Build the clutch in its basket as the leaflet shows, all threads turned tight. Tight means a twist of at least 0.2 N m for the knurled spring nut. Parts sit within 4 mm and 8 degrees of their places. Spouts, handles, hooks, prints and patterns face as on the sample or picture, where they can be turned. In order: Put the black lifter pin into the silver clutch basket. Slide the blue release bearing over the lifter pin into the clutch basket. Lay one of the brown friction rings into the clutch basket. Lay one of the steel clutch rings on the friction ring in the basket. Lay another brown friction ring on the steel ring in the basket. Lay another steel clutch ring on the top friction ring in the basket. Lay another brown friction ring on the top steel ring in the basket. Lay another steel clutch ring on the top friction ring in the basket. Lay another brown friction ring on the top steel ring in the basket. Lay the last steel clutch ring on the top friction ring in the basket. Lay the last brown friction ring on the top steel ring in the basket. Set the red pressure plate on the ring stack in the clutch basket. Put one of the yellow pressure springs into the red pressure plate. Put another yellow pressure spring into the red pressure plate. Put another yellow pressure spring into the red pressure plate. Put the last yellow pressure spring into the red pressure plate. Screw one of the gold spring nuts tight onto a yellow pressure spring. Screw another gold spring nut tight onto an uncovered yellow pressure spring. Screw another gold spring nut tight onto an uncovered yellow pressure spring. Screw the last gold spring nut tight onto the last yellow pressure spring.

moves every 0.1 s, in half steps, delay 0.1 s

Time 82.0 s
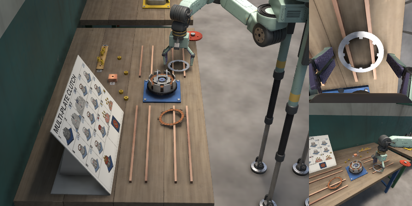C537 R523759667500600500598500481108e573704742

R502516500
R502512500
R500506500
hold
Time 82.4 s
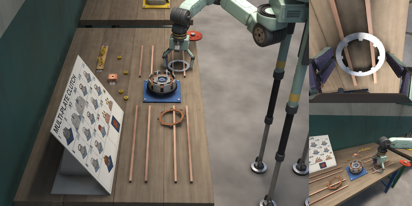C537 R523762667500600500598500482108e573705742

hold
R500500500500500500483
hold
hold
hold
